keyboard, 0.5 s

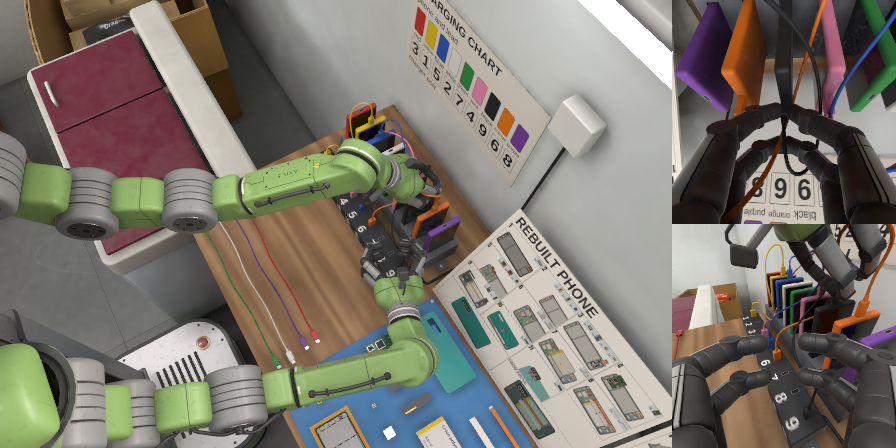R 93 1011 414, -10 25 96, 99 0 10, 24, tips 18 -20 130, 18 20 131, -18 20 130, -18 -19 130. L 174 976 532, 61 75 26, -41 2 91, 1, tips 18 8 146, 18 -9 147, -18 -5 145, -18 5 145. Base. Camera 1172, -1 91 42, 100 2 0

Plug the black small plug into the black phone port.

L> a9 r3 s7 q4 j2 z21 thumb 1 32 14 index 0 -44 22 middle 0 -40 20 ring 0 40 20
